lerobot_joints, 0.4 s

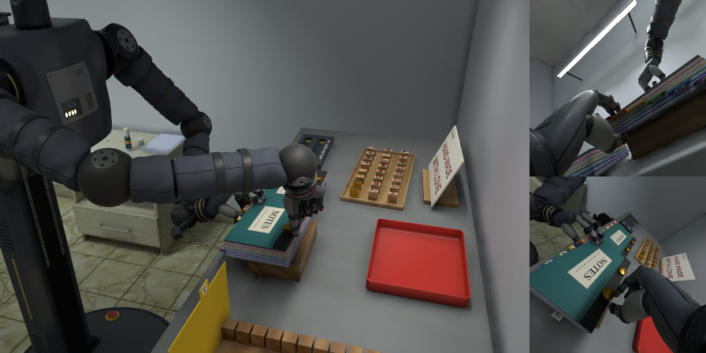R joints 73 10 -72 46 102 -73 -69, 631 1 888, 2 1 -100, -13 99 0, 4, tips 15 33 124, 15 61 125, 6 44 74, -10 40 66, -21 39 60. L joints 29 32 -90 93 -87 -90 119, 503 114 847, 98 2 -19, -19 -1 -98, 34, tips 14 -21 124, 23 -70 125, 6 -70 124, -11 -43 55, -22 -42 51. Torso joints 684. Base. Camera 846 -816 1433, -29 84 -45, 95 32 -2
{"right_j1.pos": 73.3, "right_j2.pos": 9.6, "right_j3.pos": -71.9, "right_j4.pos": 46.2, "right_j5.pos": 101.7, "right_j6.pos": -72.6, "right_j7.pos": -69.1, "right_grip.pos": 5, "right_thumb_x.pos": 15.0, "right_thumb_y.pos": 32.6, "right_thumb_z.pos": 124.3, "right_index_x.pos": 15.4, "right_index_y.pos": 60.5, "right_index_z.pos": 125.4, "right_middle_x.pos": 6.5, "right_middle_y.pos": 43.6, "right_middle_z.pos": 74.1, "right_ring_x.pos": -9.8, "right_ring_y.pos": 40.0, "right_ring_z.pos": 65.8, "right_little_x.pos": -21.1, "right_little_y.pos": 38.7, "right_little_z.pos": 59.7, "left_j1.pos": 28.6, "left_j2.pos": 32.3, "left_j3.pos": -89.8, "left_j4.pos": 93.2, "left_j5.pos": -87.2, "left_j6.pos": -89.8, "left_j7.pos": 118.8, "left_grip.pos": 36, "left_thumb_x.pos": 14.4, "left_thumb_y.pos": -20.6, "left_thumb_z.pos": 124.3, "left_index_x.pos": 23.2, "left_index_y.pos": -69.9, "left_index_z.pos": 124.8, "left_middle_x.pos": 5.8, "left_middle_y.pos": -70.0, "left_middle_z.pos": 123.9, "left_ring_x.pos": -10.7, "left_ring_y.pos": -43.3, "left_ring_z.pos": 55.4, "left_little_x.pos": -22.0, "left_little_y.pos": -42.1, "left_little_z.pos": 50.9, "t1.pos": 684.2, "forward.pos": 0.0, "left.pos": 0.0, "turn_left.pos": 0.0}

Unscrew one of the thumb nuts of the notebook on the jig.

{"right_j1.pos": 73.3, "right_j2.pos": 9.7, "right_j3.pos": -71.8, "right_j4.pos": 46.6, "right_j5.pos": 101.5, "right_j6.pos": -72.7, "right_j7.pos": -68.7, "right_grip.pos": 8, "right_thumb_x.pos": 14.9, "right_thumb_y.pos": 32.1, "right_thumb_z.pos": 124.4, "right_index_x.pos": 15.3, "right_index_y.pos": 65.1, "right_index_z.pos": 126.6, "right_middle_x.pos": 6.4, "right_middle_y.pos": 44.1, "right_middle_z.pos": 74.6, "right_ring_x.pos": -9.9, "right_ring_y.pos": 40.1, "right_ring_z.pos": 66.2, "right_little_x.pos": -20.9, "right_little_y.pos": 38.8, "right_little_z.pos": 60.0, "left_j1.pos": 28.4, "left_j2.pos": 32.4, "left_j3.pos": -89.6, "left_j4.pos": 93.3, "left_j5.pos": -87.3, "left_j6.pos": -89.7, "left_j7.pos": 118.7, "left_grip.pos": 20, "left_thumb_x.pos": 20.4, "left_thumb_y.pos": -69.6, "left_thumb_z.pos": 101.3, "left_index_x.pos": 20.6, "left_index_y.pos": -47.8, "left_index_z.pos": 118.0, "left_middle_x.pos": 5.7, "left_middle_y.pos": -51.1, "left_middle_z.pos": 116.9, "left_ring_x.pos": -10.0, "left_ring_y.pos": -43.7, "left_ring_z.pos": 54.9, "left_little_x.pos": -21.5, "left_little_y.pos": -42.1, "left_little_z.pos": 50.9, "t1.pos": 684.2, "forward.pos": -0.1, "left.pos": 0.0, "turn_left.pos": 0.0}
